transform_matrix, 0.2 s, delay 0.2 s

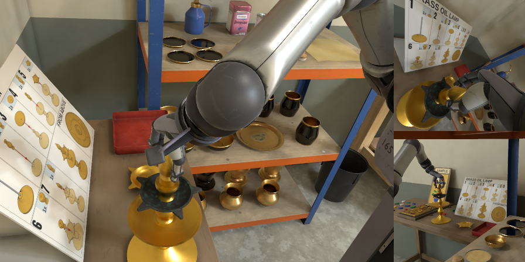R 534 38 243, 0 0 -100, 46 -89 0, 31, tips 13 15 105, 20 59 106, 5 59 106, -9 33 55. Base. Camera 549 392 578, -12 -79 -60, -99 7 10
matrix: 0.888 0.460 0.005 0.534 0.460 -0.888 -0.002 0.038 0.004 0.004 -1.000 0.243; gripper: 0.031; thumb: 0.013 0.015 0.105; index: 0.020 0.059 0.106; middle: 0.005 0.059 0.106; ring: -0.009 0.033 0.055
base: 0.000 0.000 0.000

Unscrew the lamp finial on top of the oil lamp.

matrix: 0.897 0.441 0.001 0.532 0.441 -0.897 -0.002 0.038 0.000 0.002 -1.000 0.243; gripper: 0.010; thumb: 0.015 0.046 0.095; index: 0.018 0.044 0.101; middle: 0.004 0.045 0.100; ring: -0.009 0.033 0.052
